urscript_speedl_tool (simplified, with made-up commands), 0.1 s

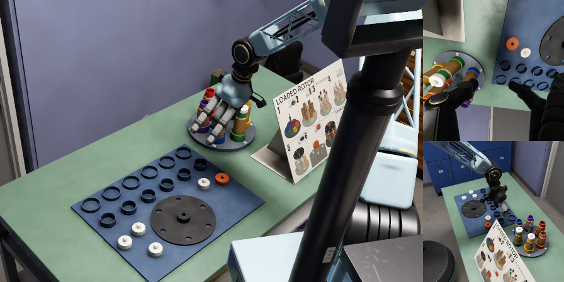R 141 952 1305, -15 98 12, -60 1 -80, 64, tips 0 -45 176, 30 123 159, 0 43 178, -30 124 158. Camera 2007, 6 62 78, 99 -10 0

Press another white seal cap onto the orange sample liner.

speedl(in_tool([0.020, 0.115, 0.034, -0.20, -0.10, -0.83]), a=5)
rq_move(147)
set_thumb([0.000, 0.000, 0.000])
set_index([0.000, 0.000, 0.000])
set_middle([0.000, 0.000, 0.000])
set_ring([0.000, 0.000, 0.000])
